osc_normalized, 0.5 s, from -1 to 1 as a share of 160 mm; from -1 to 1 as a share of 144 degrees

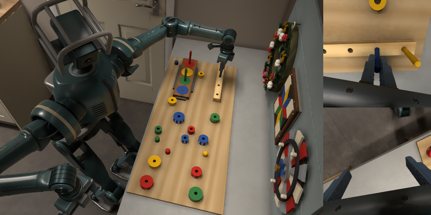R 291 -389 240, 0 0 -100, 0 100 0, 110. L 434 599 109, 0 1 -100, 0 100 1, 11. Base. Camera 660 -532 1121, -30 56 -78, 88 48 0

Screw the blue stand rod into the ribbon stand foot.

[0.000, 0.000, 0.000, 0.000, 0.000, 0.000, -1.00, -0.179, -0.240, 0.271, -0.001, 0.002, 0.139, 1.00, 0.000, 0.000, 0.000]
